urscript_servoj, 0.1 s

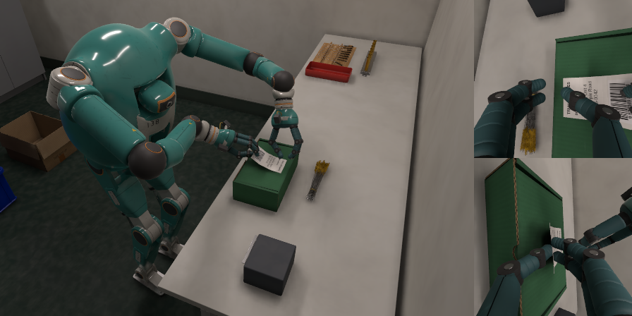R joints 86 31 -94 119 0 -74 109, 463 90 121, 77 45 -46, 49 6 87, 0, tips 0 -8 145, 12 5 146, -12 6 147. L joints 63 48 -37 97 -110 71 -128, 573 103 147, 32 -46 -83, -94 -11 -31, 21, tips 0 20 145, 12 -18 147, -12 -18 147. Torso joints 457. Base. Camera 900 -790 894, -39 67 -63, 87 50 0
servoj([1.4977, 0.5464, -1.6382, 2.0753, -0.0044, -1.2980, 1.9090]) # right
rq_move(255) # right
set_thumb([0.000, -0.008, 0.145]) # right
set_index([0.012, 0.005, 0.146]) # right
set_middle([-0.012, 0.006, 0.147]) # right
servoj([1.0983, 0.8356, -0.6480, 1.6962, -1.9217, 1.2454, -2.2399]) # left
rq_move(213) # left
set_thumb([0.000, 0.020, 0.145]) # left
set_index([0.012, -0.018, 0.147]) # left
set_middle([-0.012, -0.018, 0.147]) # left
set_torso([0.457])
set_base([0.000, 0.000, 0.0000])

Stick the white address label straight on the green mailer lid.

set_thumb([0.000, -0.003, 0.142]) # right
set_index([0.012, 0.001, 0.144]) # right
set_middle([-0.012, 0.002, 0.145]) # right
servoj([1.0916, 0.8336, -0.6512, 1.6973, -1.9274, 1.2389, -2.2398]) # left
rq_move(212) # left
set_index([0.012, -0.019, 0.146]) # left
set_middle([-0.012, -0.019, 0.147]) # left
